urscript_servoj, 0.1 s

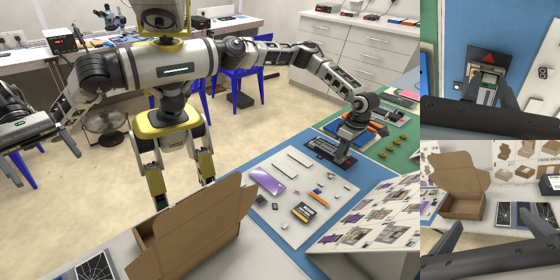R joints -30 35 74 143 -82 85 -20, 287 -358 250, 78 36 -52, 45 -89 5, 110. L joints 56 82 -70 83 -93 76 12, 384 530 39, 0 0 -100, 20 -98 0, 32. Torso joints 371. Base. Camera 766 -195 609, -71 33 -62, 42 91 0
servoj([-0.5257, 0.6094, 1.2852, 2.4965, -1.4327, 1.4752, -0.3494]) # right
rq_move(0) # right
servoj([0.9794, 1.4283, -1.2158, 1.4521, -1.6249, 1.3331, 0.2137]) # left
rq_move(180) # left
set_torso([0.371])
set_base([0.000, 0.000, 0.0000])

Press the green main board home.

servoj([0.9802, 1.4294, -1.2152, 1.4530, -1.6249, 1.3339, 0.2142]) # left
